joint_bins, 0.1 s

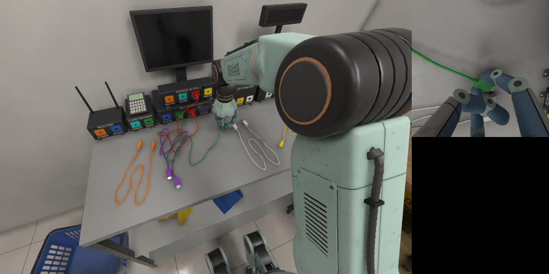R joints 5 14 89 -4 58 41, 532 -65 24, 8 -9 -99, 71 -69 11, 22, tips 0 29 102, 14 0 144, -14 0 144. Torso joints 48. Base. Head -21 47. Camera 90 182 490, 64 -24 -73, -35 -94 0

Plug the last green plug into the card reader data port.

126 124 126 129 133 114 12 128 128 128 128 128 128 128 128 128 128 128 128 128 128 128
